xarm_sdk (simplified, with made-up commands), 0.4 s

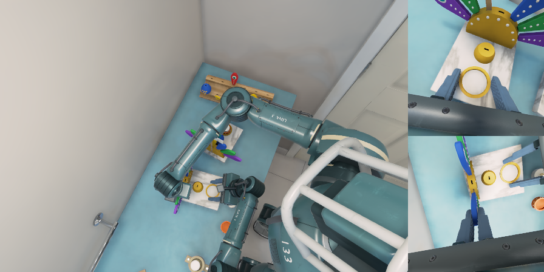R 457 -6 152, 2 -11 -99, -99 -15 -1, 8. L 357 -75 32, 65 20 -73, 29 -96 0, 56. Base. Camera 253 124 1163, 19 -32 -93, -91 -42 -4
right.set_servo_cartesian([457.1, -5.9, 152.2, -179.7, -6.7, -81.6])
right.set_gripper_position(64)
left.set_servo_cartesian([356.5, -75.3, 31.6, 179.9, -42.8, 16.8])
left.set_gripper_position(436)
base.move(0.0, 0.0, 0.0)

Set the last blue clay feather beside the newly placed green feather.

right.set_servo_cartesian([459.6, -13.8, 131.9, -179.7, -6.7, -81.6])
right.set_gripper_position(2)
left.set_servo_cartesian([356.0, -71.1, 17.8, 180.5, -41.4, 16.6])
left.set_gripper_position(362)
